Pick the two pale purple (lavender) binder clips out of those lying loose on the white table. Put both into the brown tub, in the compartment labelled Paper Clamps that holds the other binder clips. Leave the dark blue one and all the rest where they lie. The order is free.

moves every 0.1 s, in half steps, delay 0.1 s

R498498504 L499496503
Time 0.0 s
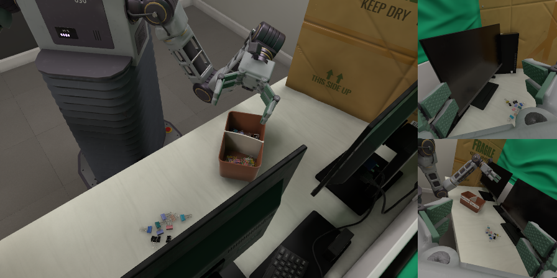C551 R379611363596526511514489402112e294658431 L521621369464521409407481532112e506688470

L492506498502496496500
L480520489507490492500
L466534480513486486500
R498496501 L457544474519482480500
L454550471519478477500
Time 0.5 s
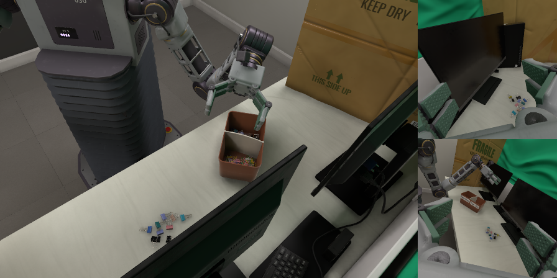C551 R379611363596526511514489402112e294658431 L516627366473530408404486524112e506689473

L454552471519476477460
L451558471520474482460
L445564465518474487460e503498489
L441568462516472496460
L439568461515470498462
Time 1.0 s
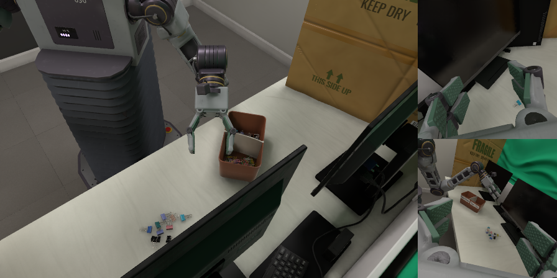C551 R379611363596526511514489402112e294658431 L503644356500549413400500499067e508687476

L450556469512476500500e500500468
L467534479505486501500e520488482
L480520489503492501500e552468494
L482516492501494502500e581446497
L482518492501496502500e594428495
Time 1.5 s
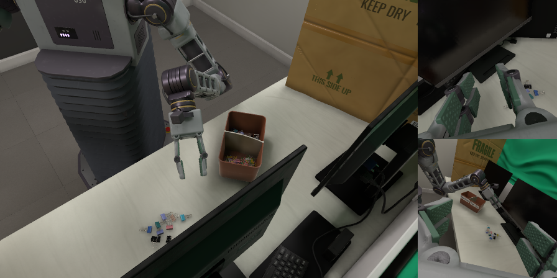C551 R379611363596526511514489402112e294658431 L493655349515555418402500482041e512685471

L481518490501496502500e592420487
L481518490503496501500e583412476
L481518490503494501500e576410468
L481516490501494502500e561412462
L483518491501494502500e548418459
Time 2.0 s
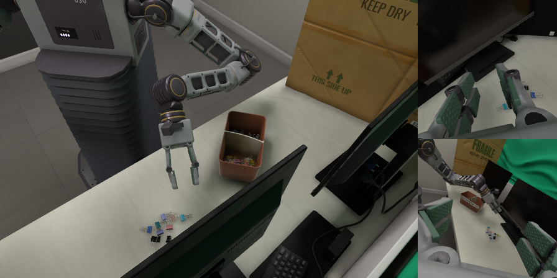C551 R379611363596526511514489402112e294658431 L488661346520556420403500476041e535663467

L483516491503494501500e537426456
L484518493503494501500e524440457
L484516493501494502500e513452458
R498498504 L486516492501496502500e508460461
L486514492503496501500e502468460
